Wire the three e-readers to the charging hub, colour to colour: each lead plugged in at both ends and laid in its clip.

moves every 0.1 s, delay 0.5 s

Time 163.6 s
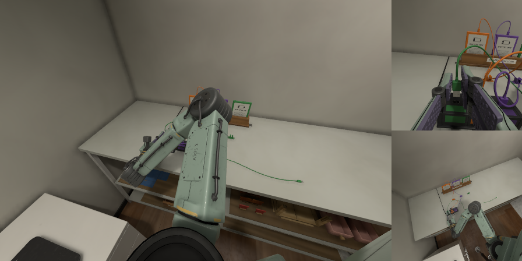C541 R460614372526510596596491475015e511550328 E480541

Re483481496
Re477475494
Re481479494
hold
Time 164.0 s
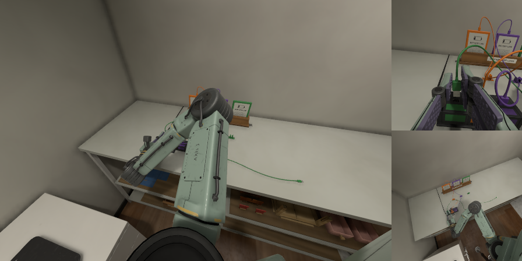C541 R460615373526510596596491475015e512550328 E480541

hold
hold
R500503499499500500500
R501506499498500500500e505507502
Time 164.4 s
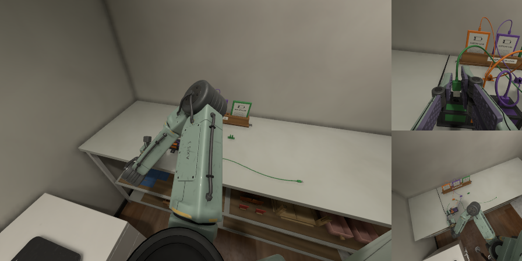C541 R460615373526510596596491475015e506544327 E480541

R501507499e508511504
R501505500e509512504
R500503500e508512504
R499503500e506510503
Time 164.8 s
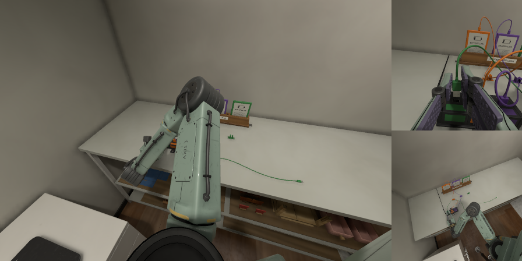C541 R460615373526510596596491475015e504541326 E480541

Re506510503
R500502501
R499502502e506506502
R499502502
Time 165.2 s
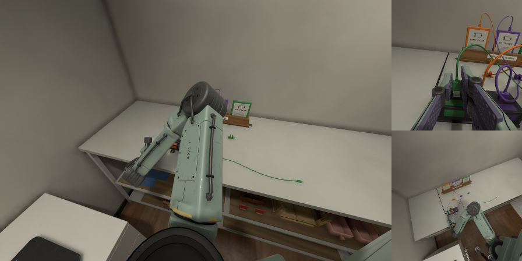C541 R461617372526512596596490475015e506545327 E480541

R499502502501500501500
R499503501503500502500
R500503500506500503500
R500502499507500503500
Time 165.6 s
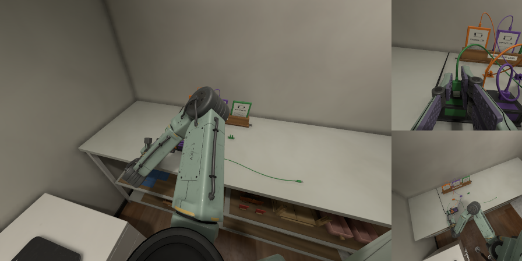C541 R460618372526512596596490475015e509549329 E480541

R500501499505500502500
R499501500
hold
hold
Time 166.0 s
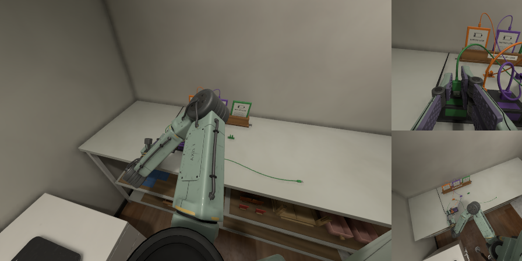C541 R460618373526510596596492475015e509551329 E480541

R499502499502499502500e491495500
R500504499504499503500e483492500
R500508499e484497501
R500512500499500501500e492503501
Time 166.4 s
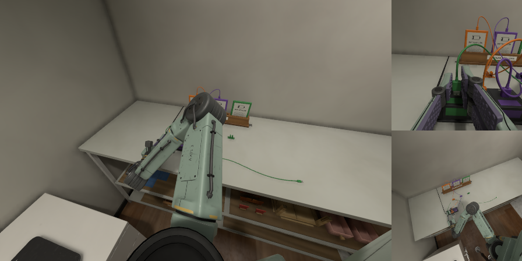C541 R461619372526505596596495474015e508554330 E480541

R500516502494500502500
R500518502491500502500
R500516502492500502500
hold
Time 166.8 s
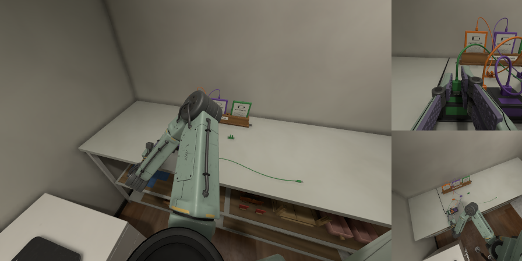C541 R461620372526502597597498474015e505552330 E480541

hold
R499509500498499500500
R499502499502499499513e492499500
R499500499502500499500
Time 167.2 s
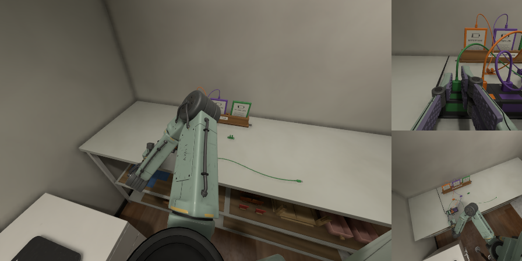C541 R461621373526504596597499474015e503552331 E480541

hold
hold
R500498499
R499491495499500503500e502490497
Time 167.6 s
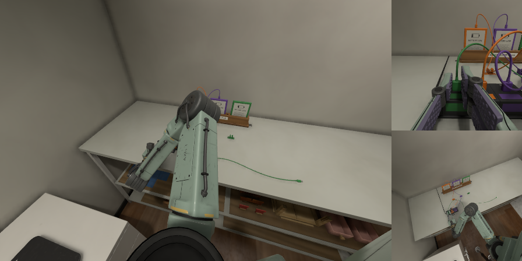C541 R461621372526503597597499474015e503552331 E480541

R499479490499500508500
R502462490499501523500e540483488
R508449493498503538500e565482479
R517442494497506546500
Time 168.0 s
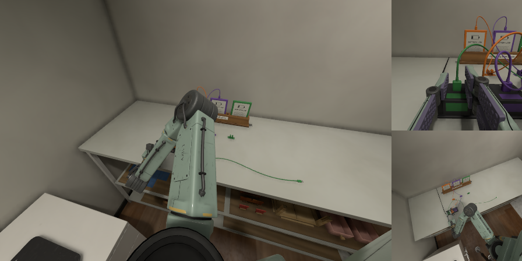C541 R461621372526502596596499474028e501552331 E480541

R523444492497508547500
R530448490497511547500
R537452488497514546500e572516461
R544457486497516545500e566521457
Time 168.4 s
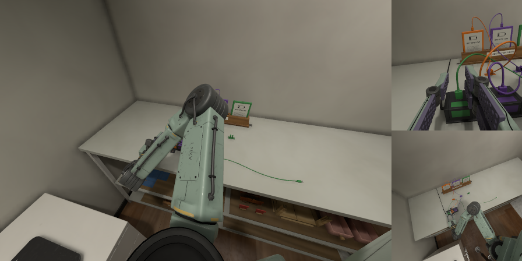C541 R461610368526509596594520473028e508547328 E480541

R548463485497518544500e559526456
R551469485497521543500e550516450
R553474485496523542500e542512447
R555478483496525540500e536510445
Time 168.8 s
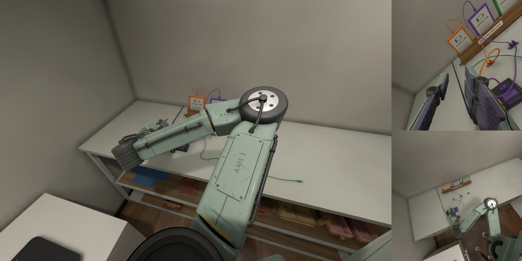C541 R471588364525531592559571460028e539543314 E480541

R556482483495526538500e531510444
R558485482494529538500e525510446
R558489482494531536500e520507446
R559493482494533535500e515506448
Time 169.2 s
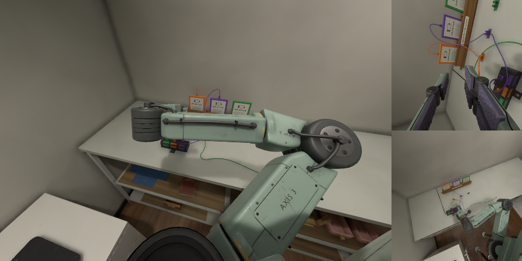C541 R491573358522551583495586449028e563551295 E480541

R559496482493534532500e511506454
R560499481492536531500e506499453
R559502482492536529500e502496459
R558505482491538526500e500494463
